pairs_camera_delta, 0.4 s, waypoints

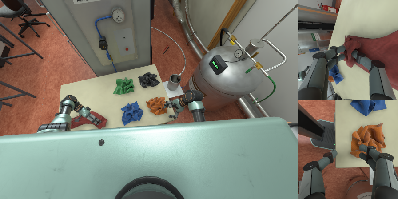R 137 85 732, -42 44 80, -32 -89 32, 55, tips 0 -36 145, 12 35 147, -12 36 147. L -388 169 778, 62 67 41, -53 -3 85, 15, tips 0 17 144, 12 -15 146, -12 -15 146. Base. Head -4 66. Camera 1595, 0 -41 -91

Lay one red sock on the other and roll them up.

R: position x=+0 y=+0 z=+0 rotation rx=+0.0 ry=+0.0 rz=+0.0 grip=+1 thumb thumb_x=+0 thumb_y=+0 thumb_z=+0 index index_x=+0 index_y=+1 index_z=+1 middle middle_x=+0 middle_y=-1 middle_z=+0 | L: position x=+2 y=+0 z=-4 rotation rx=+0.0 ry=+0.0 rz=+0.0 grip=+10 thumb thumb_x=+0 thumb_y=+5 thumb_z=+1 index index_x=+0 index_y=-5 index_z=+0 middle middle_x=+0 middle_y=-5 middle_z=+0 | base forward=+0 left=+0 turn_left=+0.0
